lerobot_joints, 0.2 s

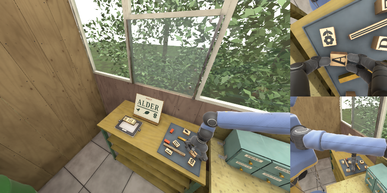R joints 88 57 -118 125 -67 -17 116, 534 -322 879, -1 -1 -100, 78 63 -1, 41, tips 0 -32 159, 15 31 160, -15 31 160. Torso joints 833. Camera 143 2 1666, 81 10 -58, 12 -99 -1
{"j1.pos": 88.3, "j2.pos": 56.6, "j3.pos": -117.5, "j4.pos": 125.0, "j5.pos": -66.8, "j6.pos": -16.9, "j7.pos": 116.5, "grip.pos": 27, "thumb_x.pos": 0.0, "thumb_y.pos": -32.5, "thumb_z.pos": 159.4, "index_x.pos": 15.2, "index_y.pos": 31.3, "index_z.pos": 160.3, "middle_x.pos": -15.2, "middle_y.pos": 31.3, "middle_z.pos": 160.2, "t1.pos": 833.5}

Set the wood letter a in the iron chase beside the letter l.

{"j1.pos": 89.4, "j2.pos": 56.9, "j3.pos": -116.9, "j4.pos": 126.0, "j5.pos": -68.3, "j6.pos": -15.9, "j7.pos": 117.4, "grip.pos": 17, "thumb_x.pos": 0.0, "thumb_y.pos": -25.7, "thumb_z.pos": 156.4, "index_x.pos": 15.2, "index_y.pos": 28.5, "index_z.pos": 159.6, "middle_x.pos": -15.2, "middle_y.pos": 28.5, "middle_z.pos": 159.6, "t1.pos": 833.5}
